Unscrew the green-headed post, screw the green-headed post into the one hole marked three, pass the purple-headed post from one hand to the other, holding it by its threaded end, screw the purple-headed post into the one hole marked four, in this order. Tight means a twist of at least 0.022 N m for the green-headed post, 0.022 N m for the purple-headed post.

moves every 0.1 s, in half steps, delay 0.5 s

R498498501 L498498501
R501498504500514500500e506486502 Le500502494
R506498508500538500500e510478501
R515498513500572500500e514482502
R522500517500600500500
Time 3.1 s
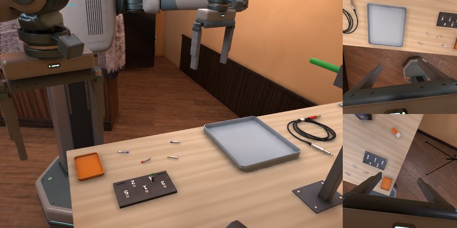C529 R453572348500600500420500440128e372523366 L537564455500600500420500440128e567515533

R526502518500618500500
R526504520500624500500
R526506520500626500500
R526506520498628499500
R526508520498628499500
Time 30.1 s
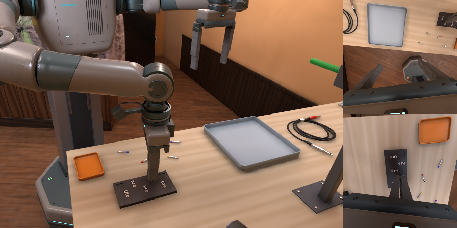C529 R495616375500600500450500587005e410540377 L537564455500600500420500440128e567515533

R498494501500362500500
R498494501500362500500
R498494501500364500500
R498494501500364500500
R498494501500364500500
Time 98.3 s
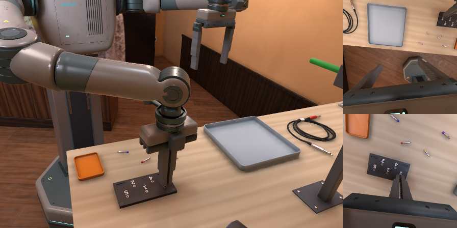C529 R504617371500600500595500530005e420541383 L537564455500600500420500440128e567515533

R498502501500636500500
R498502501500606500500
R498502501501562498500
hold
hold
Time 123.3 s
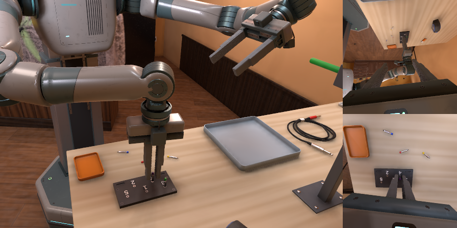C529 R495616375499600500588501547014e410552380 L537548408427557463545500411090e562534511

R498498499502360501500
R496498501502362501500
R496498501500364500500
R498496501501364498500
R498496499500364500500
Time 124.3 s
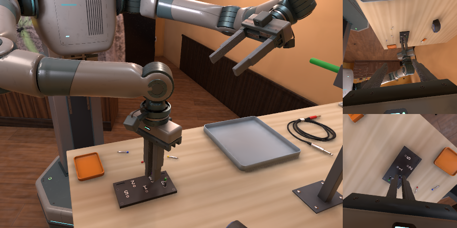C529 R495616375500600499412500547014e410544378 L537548408427557463545500411090e562534511

R498498499500366500500
R498498501500416500500
R498498501500506500500
R498498501500584500486
R498498501500624500500e504522507
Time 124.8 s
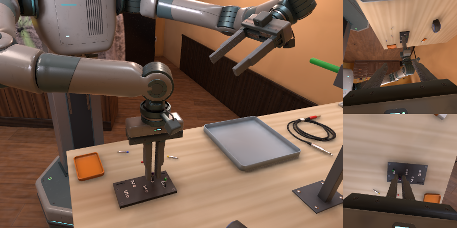C529 R495616375500600500415500448014e410542377 L537548408427557463545500411090e562535511

R498498501500634500500
R498498501500636500500
R498498501500638500500
R498498501501638498500
R498500501501636498500
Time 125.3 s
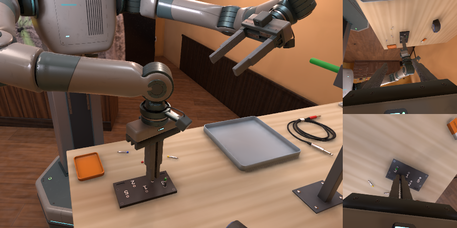C529 R495616375500600500412500453005e410542377 L537548408427557463545500411090e562534511

R498500501501636498500
R498502501500636500500
R498502501500636500500
R498502501500636500500
R498502501501636498500
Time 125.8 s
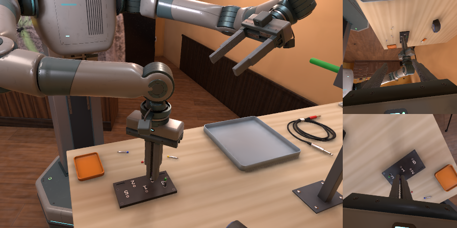C529 R495616375500600500416500554005e410545378 L537548408427557463545500411090e562534511

R498502501500636500500
R498502501500636500500
R498502501500638500500
R498502501498638499500
R498502501498636499500
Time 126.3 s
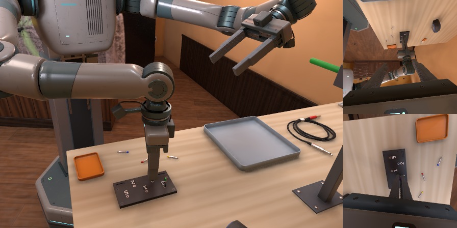C529 R495616375499600500506500600005e410549379 L537548408427557463545500411090e562534511

R498502501500636500500
R498502501500636500500e509528513
R498502501500638500500
R498502501500640500500
R498502501500642500500
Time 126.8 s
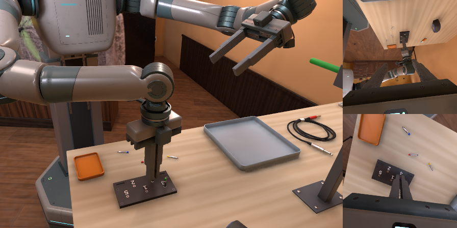C529 R495616375500600500594500534005e410553380 L537548408427557463545500411090e562534511

R498502501500642500500
R498502501500616500500
R498502501500570500500
hold
hold
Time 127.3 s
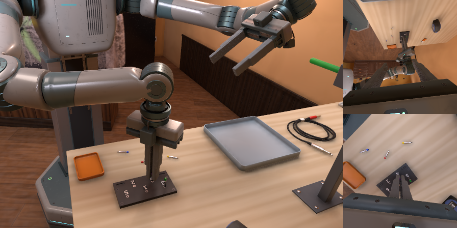C529 R495616375500600500574500432005e411558383 L537548408427557463545500411090e562535511

hold
hold
R498498501500500500500
hold
hold
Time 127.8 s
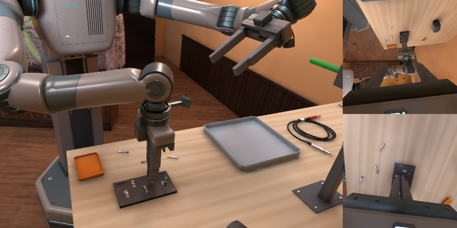C529 R495616375500600500540500408005e411561384 L537548408427557463545500411090e562535511

hold
R498500501500452500510e499472489
R498500501500404500509
R496500501500372500500
R496498499500366500500
R496496499501364498500
R496496499500364500500
R498496501500364500500
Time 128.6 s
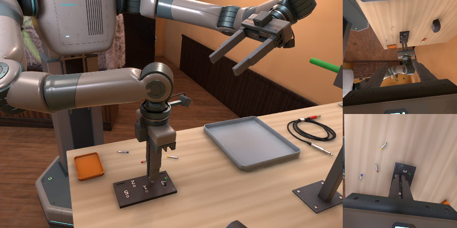C529 R495617375500600500561500421014e411558382 L536548408427557463545500411090e562534511

R498498501500364500500
R498496501500364500500
R498496501502364501500
R498498501502362501500
R498496499502362499500
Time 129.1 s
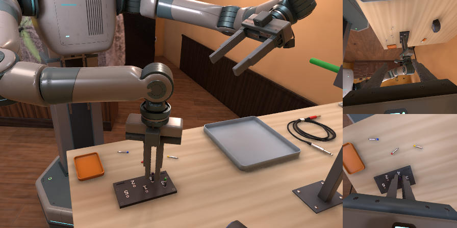C529 R495617375499600500597501524014e410552380 L537548408427557463545500411090e562534511

R498498501501364498500
R498498501501364498500
R498498501500364500500
R496498499500364500500
R496498499500364500500
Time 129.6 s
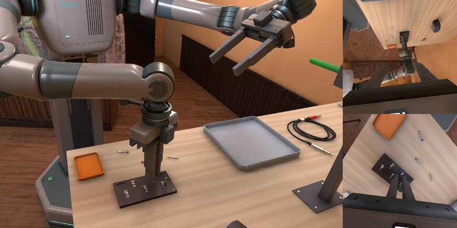C529 R495616375499600500536500593014e410547379 L537548408427557463545500411090e562534511

R498498499500364500500
R498496499500364500500
R498496501500364500500
R498498501500364500500
R498500501500364500500
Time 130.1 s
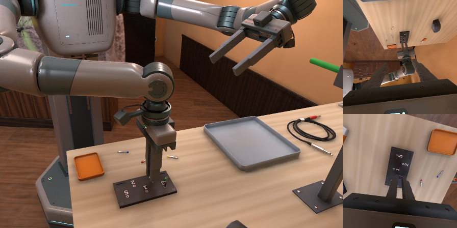C529 R495616375500600500437500577014e410544378 L537548408427557463545500411090e562535511

R498498501500364500500
R496498501500364500500
R498496501500370500500
R498498499500438500500e505514505
R498498501500530500486
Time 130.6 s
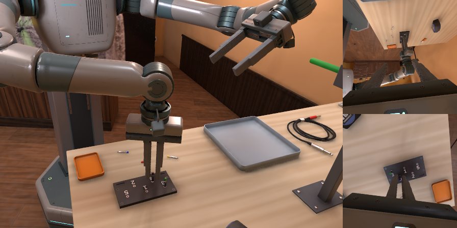C529 R495616375500600499401500483014e410541377 L537548408427557463545500411090e562535511

R496500501500600500500
R498498501500630500500
R498498501500636500500
R498498501500636500500
R498498501500636500500
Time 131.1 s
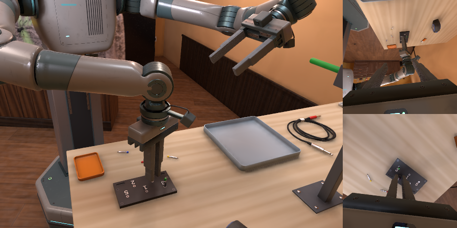C529 R495616375500600500431500428005e410541377 L537548408427557463545500411090e562534511

R498500501501636498500
R498500501501638498500
R498502501501638498500e504526507
R498502501500636500500
R498502501500636500500
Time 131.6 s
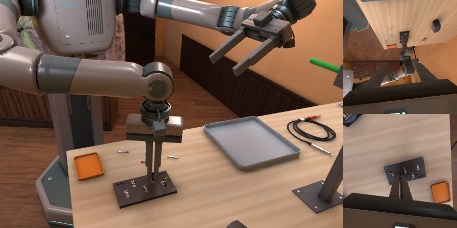C529 R495616375500600499402500521005e410544378 L537548408427557463545500411090e562534511

R498502501500636500500
R498502501500636500500
R498502501500636500500
R498502501500636500500
R498502501498636499500
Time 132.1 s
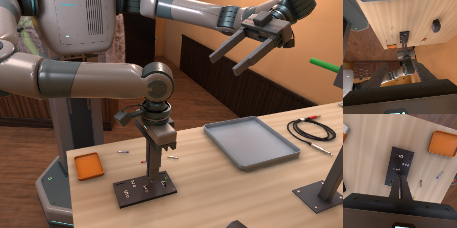C529 R495616375499600500471500596005e410548379 L537548408427557463545500411090e562535511

R498502501498636499500
R498502501500638500500
R498502499500638500500e506530514
R498502499500636500500
R498502501500638500500
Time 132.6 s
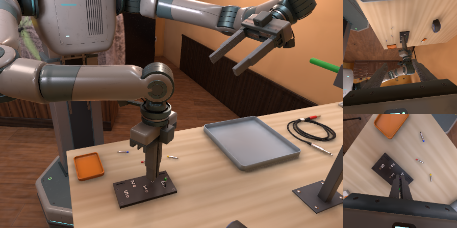C529 R495616375499600500569500572005e410552380 L537548408427557463545500411090e562534511

R498502501500640500500
R498502501500642500500
R498502501500640500500
R498502501500604500500
R498502501500556500500
